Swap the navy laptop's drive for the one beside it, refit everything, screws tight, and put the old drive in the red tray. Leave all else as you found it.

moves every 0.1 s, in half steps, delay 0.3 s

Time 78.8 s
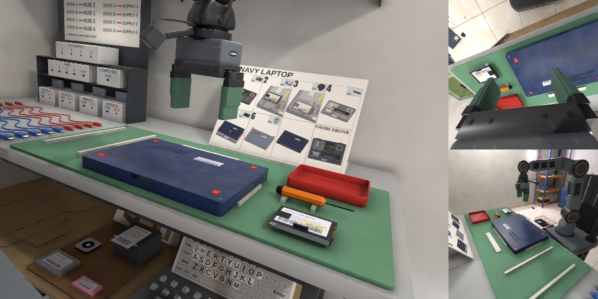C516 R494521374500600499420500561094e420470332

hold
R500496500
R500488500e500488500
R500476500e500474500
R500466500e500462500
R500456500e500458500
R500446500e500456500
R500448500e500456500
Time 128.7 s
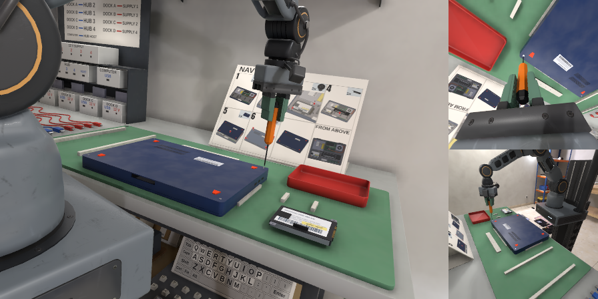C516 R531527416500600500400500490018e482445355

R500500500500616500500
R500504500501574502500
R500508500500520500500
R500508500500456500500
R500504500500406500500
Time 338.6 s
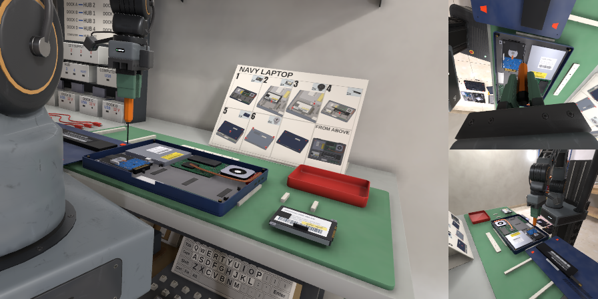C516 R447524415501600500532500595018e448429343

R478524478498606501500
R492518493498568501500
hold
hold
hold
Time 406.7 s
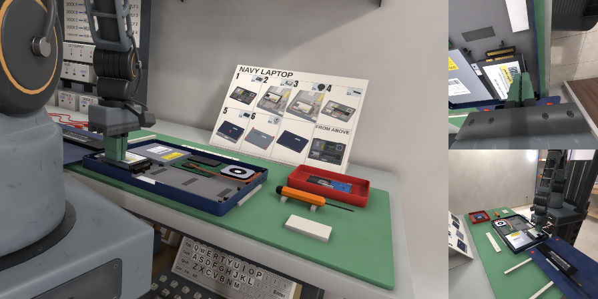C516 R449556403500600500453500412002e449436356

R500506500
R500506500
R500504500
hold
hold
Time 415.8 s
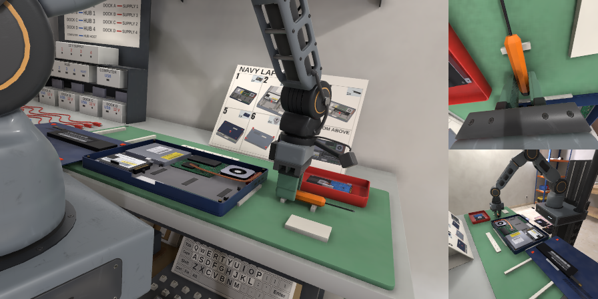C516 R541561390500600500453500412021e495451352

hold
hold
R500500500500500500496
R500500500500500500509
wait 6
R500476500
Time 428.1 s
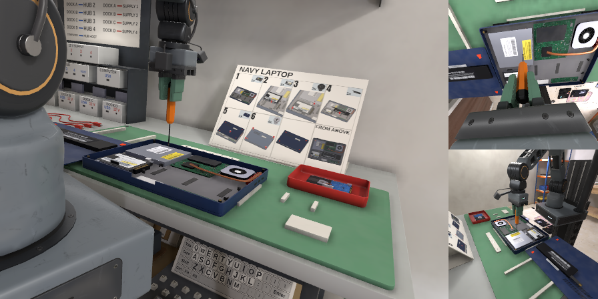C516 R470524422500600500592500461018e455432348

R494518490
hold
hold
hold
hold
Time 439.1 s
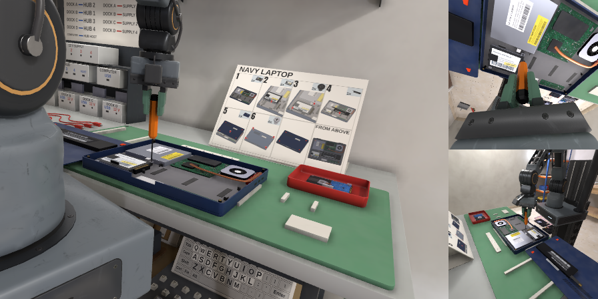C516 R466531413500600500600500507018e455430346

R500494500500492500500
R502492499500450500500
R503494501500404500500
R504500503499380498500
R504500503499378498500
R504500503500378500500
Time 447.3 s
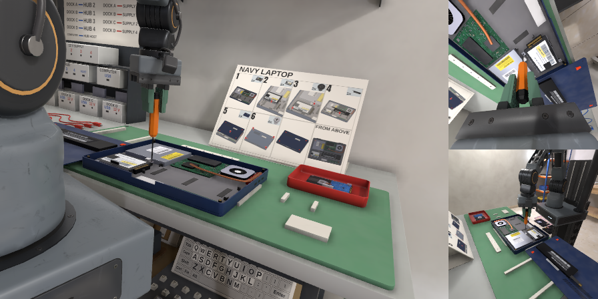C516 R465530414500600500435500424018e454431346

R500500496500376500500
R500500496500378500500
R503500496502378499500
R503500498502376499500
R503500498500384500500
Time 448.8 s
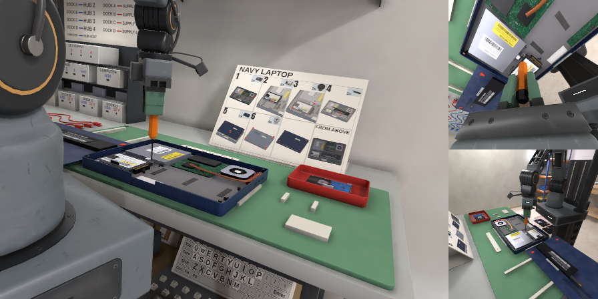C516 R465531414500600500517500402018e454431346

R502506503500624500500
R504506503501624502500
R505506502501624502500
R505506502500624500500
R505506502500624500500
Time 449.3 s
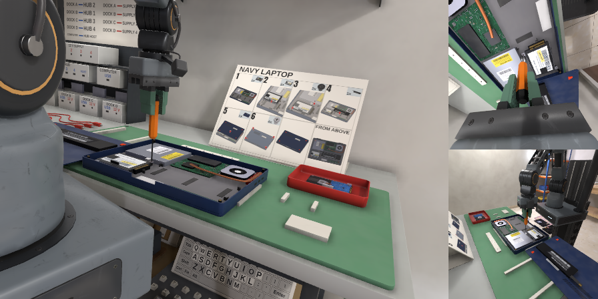C516 R466531414500600500419500442018e454431347

R504506500500624500500
R505506497500624500500
R503506498500624500500
R503506496500624500500
R503506496500624500500
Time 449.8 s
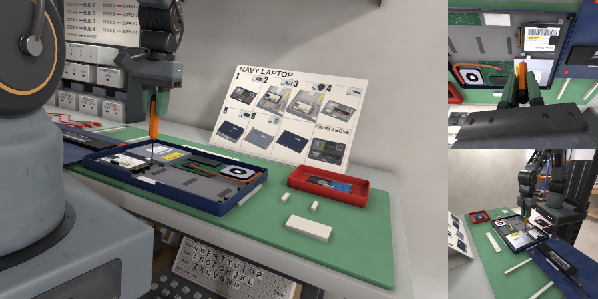C516 R467531414500600500412500548018e455431347

R502506495500624500500
R500506496500624500500
R500506496500624500500
R498506497500624500500
R498506497498622501500
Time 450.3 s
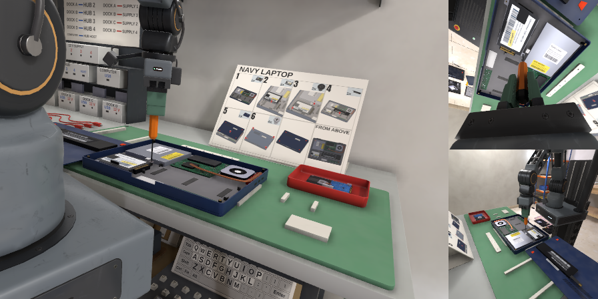C516 R467531413500600500505500600018e455431346

R496506497498622501500
R496506497500624500500
R496506497500616500500
R497506499500574500500
R500506500498530501500
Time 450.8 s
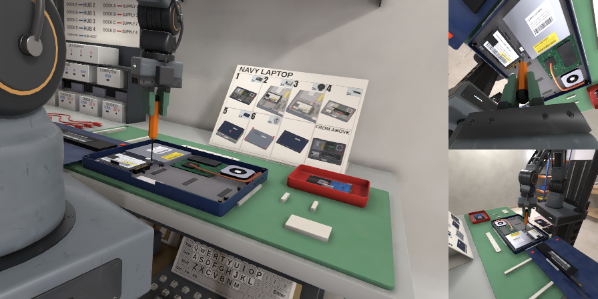C516 R466531413500600500592500539018e455430346

hold
R500506500500500500500
hold
hold
R500498500
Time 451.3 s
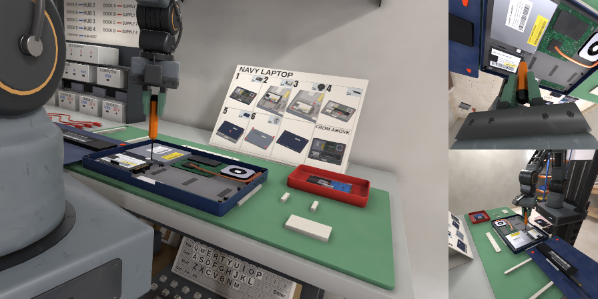C516 R466531413500600500600500507018e455430346

R500494500500490500500
R502492499500450500500
R504496500500406500500
R505500502500382500500
R504500503499378498500
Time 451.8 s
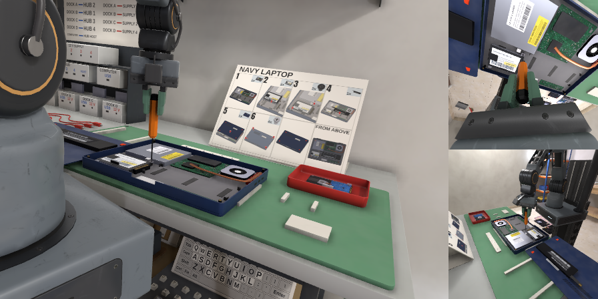C516 R466530413500600500598500521018e454430345

R502498503499376498500
R502500503500376500500
R502500503500376500500
R500500504500378500500
R497500504500378500500
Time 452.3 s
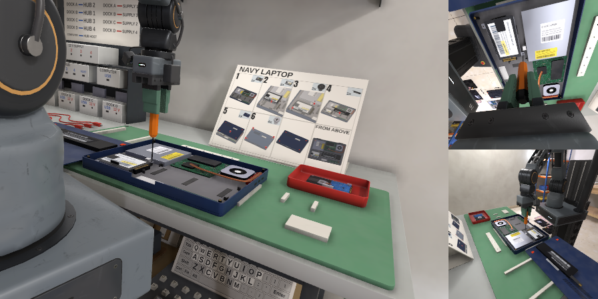C516 R467530413500600500525500597018e455431346

R499500503500378500500
R499500503500376500500
R497500502500376500500
R497500502500376500500
R497498502500378500500
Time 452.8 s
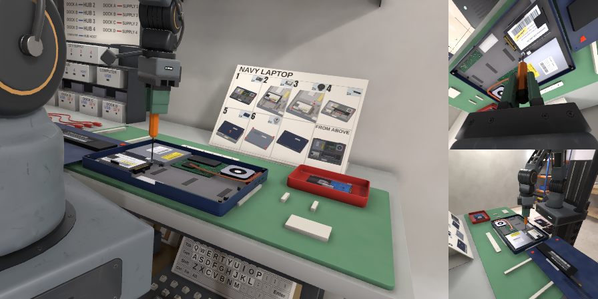C516 R467530414500600500424500565018e455431346

R496498500502378499500
R496500500502376499500
R496500497499376498500
R498500497499378498500
R498500497500378500500
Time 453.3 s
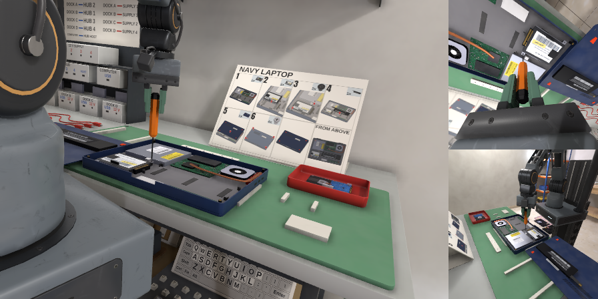C516 R466530415500600500408500460018e454431346

R498500497500376500500
R498500497500376500500
R500500496500378500500
R501500497502378499500
R503500496502376499500
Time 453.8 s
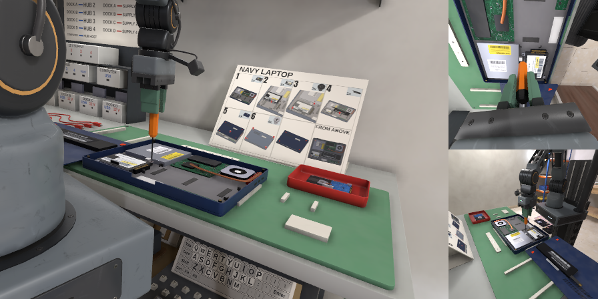C516 R465530414500600500496500400018e454431346

R503500496500376500500
R503500496500386500500
R502504499500428500500
R502508499500472500500
R500506500500494500500
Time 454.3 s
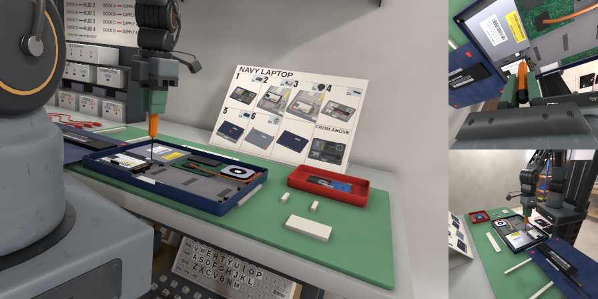C516 R466530413500600500587500451018e454430345

R500502500
hold
hold
R498504501500550500500
R498504501500600500500
R497506504500622500500
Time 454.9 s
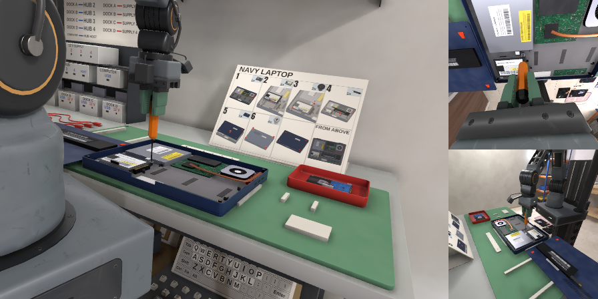C516 R466531413500600500593500463018e454430346

R500508504500624500500
R500508504500624500500
R500508504500624500500
R502508503500626500500
R503508505501626502500
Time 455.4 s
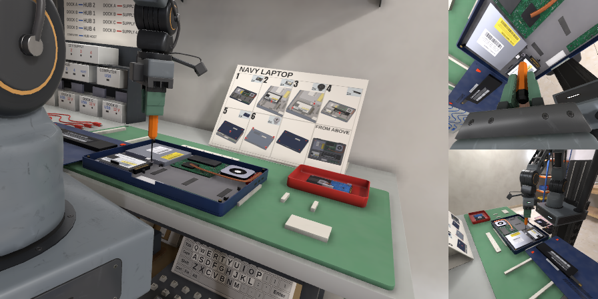C516 R465531413500600500529500404018e454431346

R505508504501624502500
R504508503500624500500
R504508503500626500500
R505508502500622500500
R504508500500602500500
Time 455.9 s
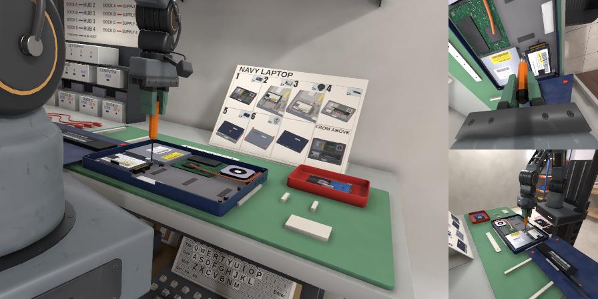C516 R466531414500600500426500432018e454431347

R504508500500580500500
R503508498500570500500
R503508498500566500500
R502508499500550500500
R502508499499534498500
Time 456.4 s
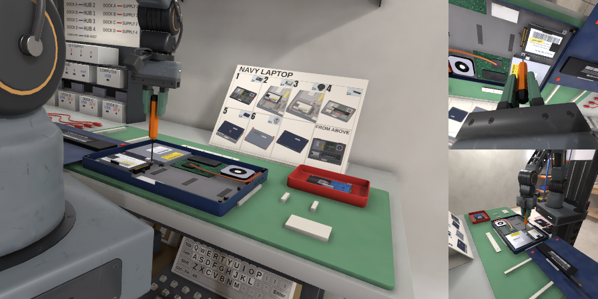C516 R466531415500600500401500517018e455431347

R502508499499526498500
R502508499500524500500
R502508499500522500500
R502508499499522498500
R500508500499524498500
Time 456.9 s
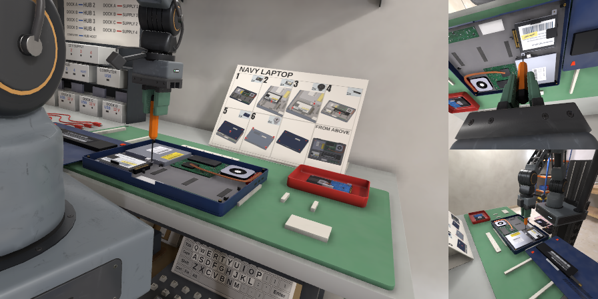C516 R467531414500600500413500549018e455431347

R502508499500524500500
R502508499500524500500
R501500502500500500500
hold
hold
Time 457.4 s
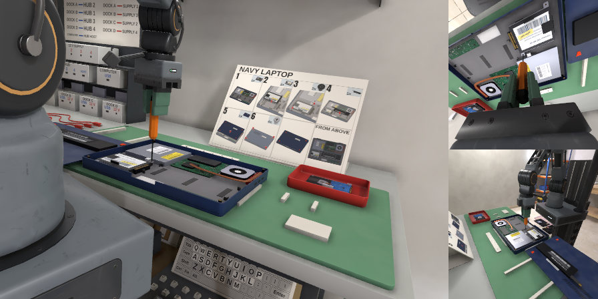C516 R467531414500600500424500565018e455431347

hold
R500500500
hold
R500496500
R500492500
R501478511501474497500
R504462528501434497500
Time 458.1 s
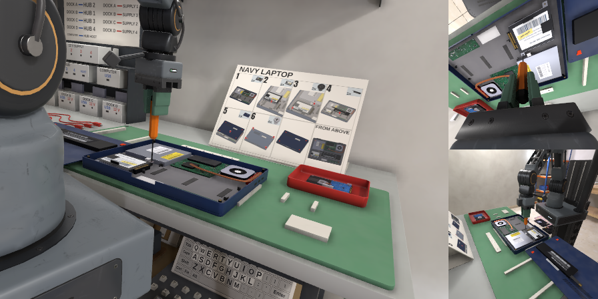C516 R467531414500600500424500565018e455431347

R513464557500406500500
R524482588498400501500
R531496609500398500500
R531500613502398499500
R530500611502398499500
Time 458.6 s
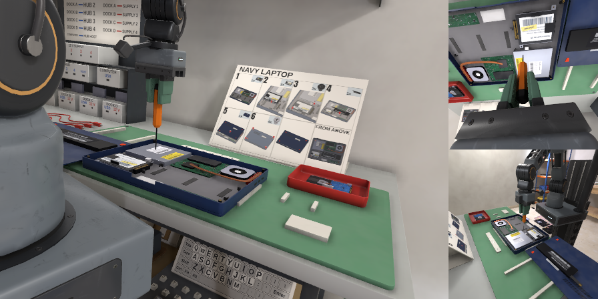C516 R469524423500600500402500521018e456434352

R532502610502398499500
R529510601502398499500
R523520583502398499500
R515528556502398499500
R509534529502398499500
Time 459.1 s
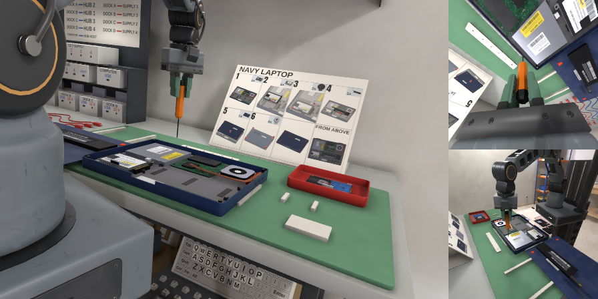C516 R477524452500600500424500435018e461454374

R503526510502422499500
R501512502502462499500
hold
hold
hold
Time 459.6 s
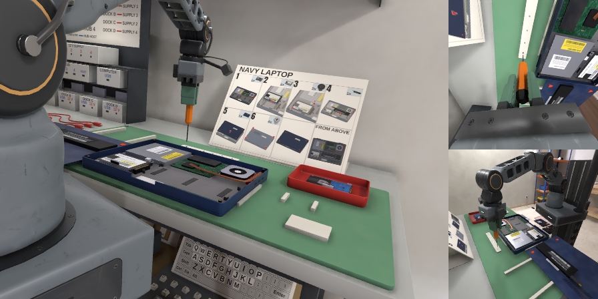C516 R480531462500600500495500400018e463465380

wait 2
R500504500
R502508499
R501510497
R501510497
R500508500
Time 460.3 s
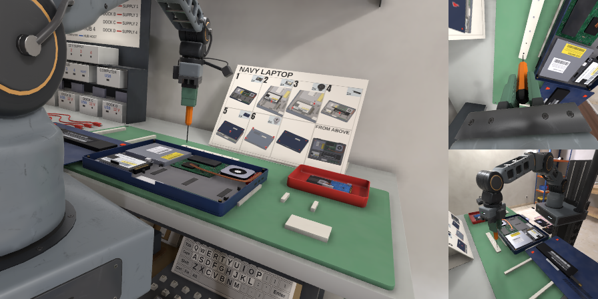C516 R480532462500600500496500400018e463465380

R500506500
hold
R500498500
R500496500
R500494500
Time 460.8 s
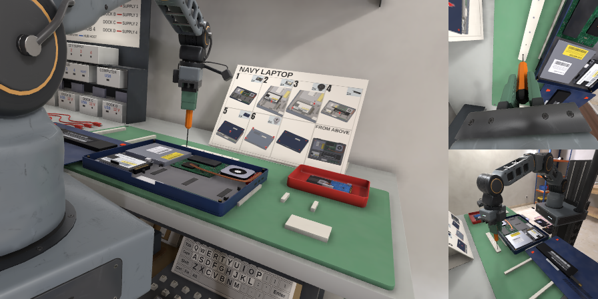C516 R480534462500600500496500400018e463465381

R500492500
R500490500
R500486500
R500484500
R500488500
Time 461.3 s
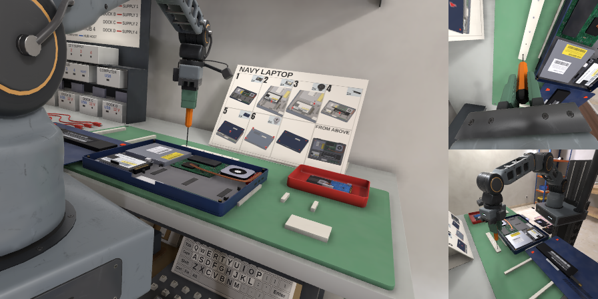C516 R480532462500600500496500400018e463465380

hold
hold
hold
R489478484500476500500
R475460464500452500500
R452464435500442500500
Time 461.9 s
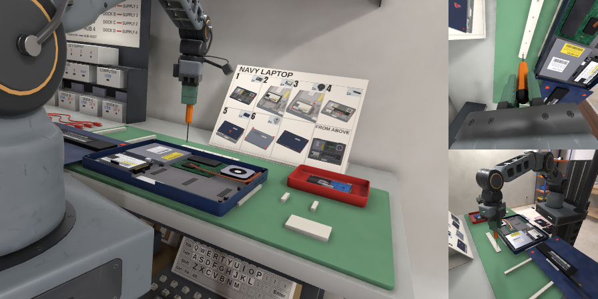C516 R480530462500600500496501400018e463464380

R435488412497442499500
R426498399497440499500
R425500395500440500500
R426500397500442500500
R426500397498442501500
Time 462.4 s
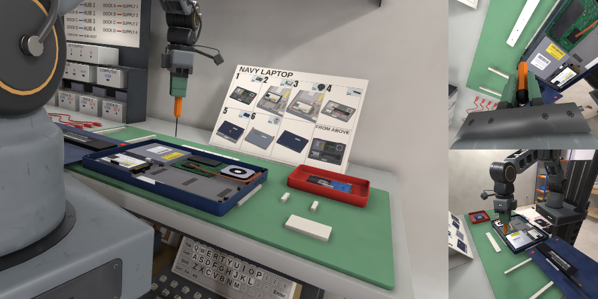C516 R469524447501600500539500408018e456444366

R425500398498440501500
R426500399498440501500
R433500409497442499500
R442504420497442499500
R461514446498442501500
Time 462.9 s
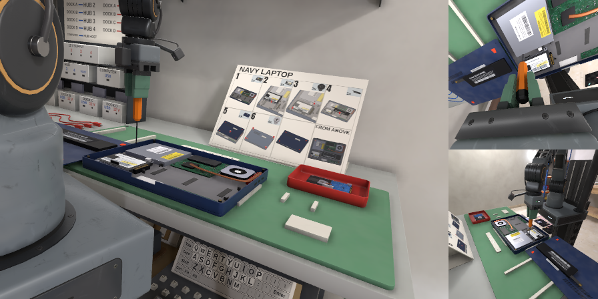C516 R449524420500600501581500441018e448430345

R478522469500444500500
R491518489500464500500
hold
hold
hold
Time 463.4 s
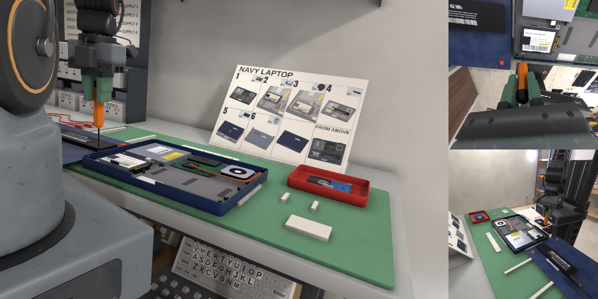C516 R438528405501600500599499489018e446427337

hold
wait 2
R500504500
R500508500
R500510500
R502508499
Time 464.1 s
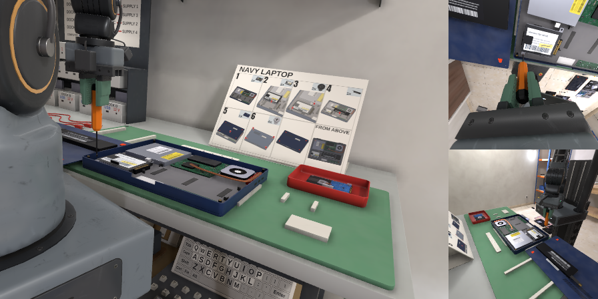C516 R438528405501600500600500490018e446427338

R502506499
R500506500
hold
hold
hold
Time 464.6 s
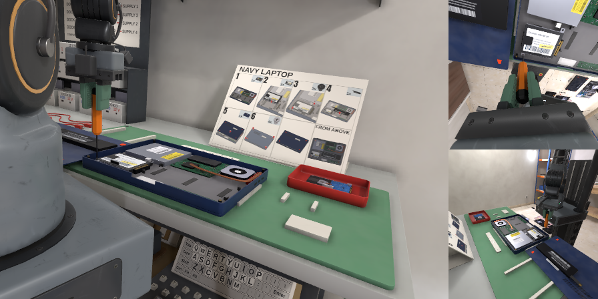C516 R438530405500600500600500490018e446428339

hold
R500502500500508500500
R500504500500550500500
R498504501501594502500
R497504502501618502500
R497506504500624500500
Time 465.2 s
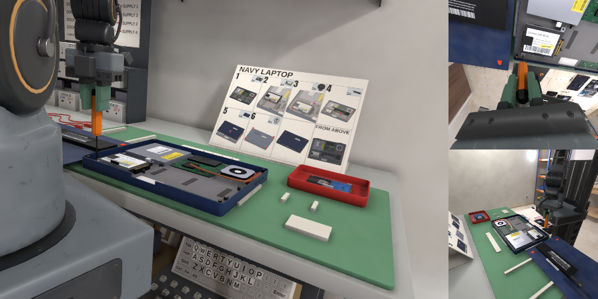C516 R438531405500600500597500476018e445428339

R497506504500624500500
R500506504501624502500
R500506504501624502500
R500506504501624502500
R500506504500624500500
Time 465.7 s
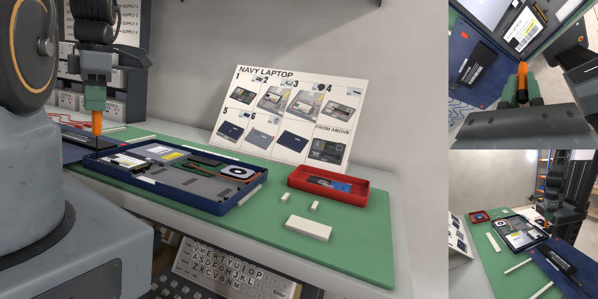C516 R437531405501600500535500406018e445428340

R502506503500624500500
R504506503501624502500
R504506503501626502500
R504506503500626500500
R504506503500624500500
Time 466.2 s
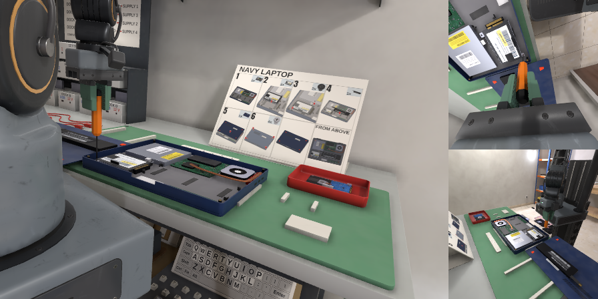C516 R438531406500600500423500436018e445428340

R504506500501624502500
R504506500501624502500
R503506498500624500500
R503506498500624500500
R503506496500624500500
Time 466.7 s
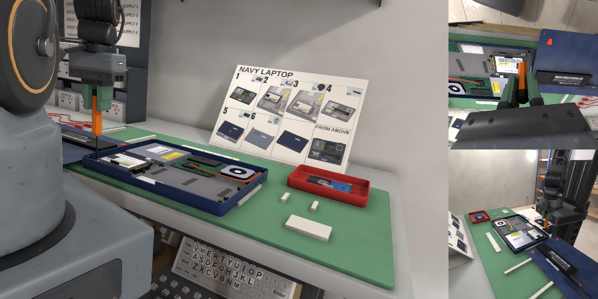C516 R439531406500600500405500531018e446428340

R501506497500624500500
R501506497500624500500
R501506497500624500500
R498506497500626500500
R498506497500626500500
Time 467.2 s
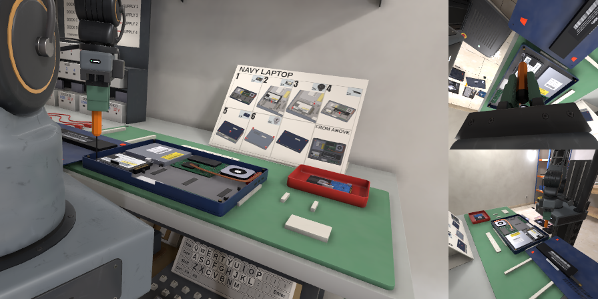C516 R439531406500600500498500600018e446428340

R498506497500624500500
R497506499500616500500
R497506499500574500500
R500506500500528500500
R500506500
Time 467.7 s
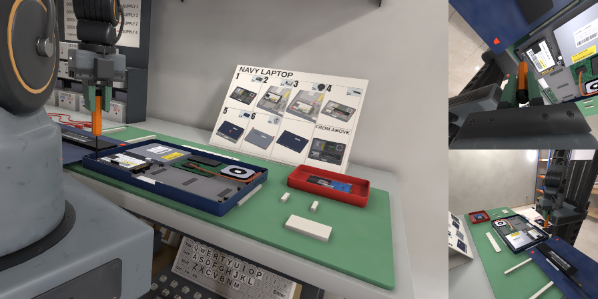C516 R439531405500600500588500547018e446428339

R500506500500502500500
hold
hold
R500500500
R500494500500492500500
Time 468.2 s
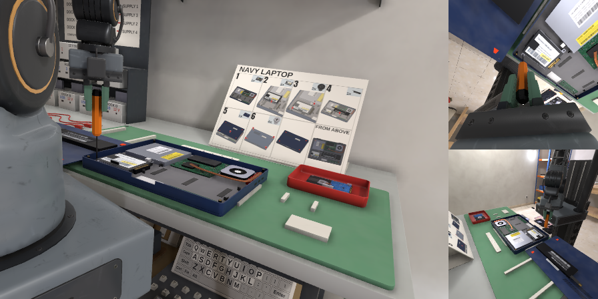C516 R438531405500600500594500535018e446428339

R502492499500450500500
R503494501500404500500
R504500503500382500500
R502500503500378500500
R502500503500378500500
R500500504500378500500
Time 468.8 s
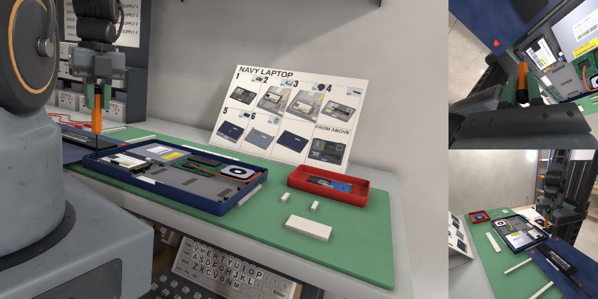C516 R439530405500600500568500573018e446427339

R500500504500376500500
R499500503502376499500
R499500503502378499500
R497500502500378500500
R497500502499376498500
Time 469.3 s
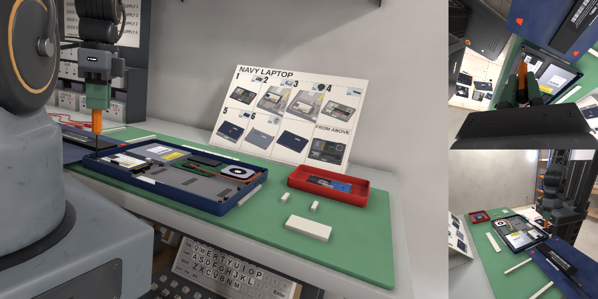C516 R439530406500600500464500593018e446428339

R497498502500376500500
R498498501500376500500
R497500499500378500500
R497500499500378500500
R496500497502378499500
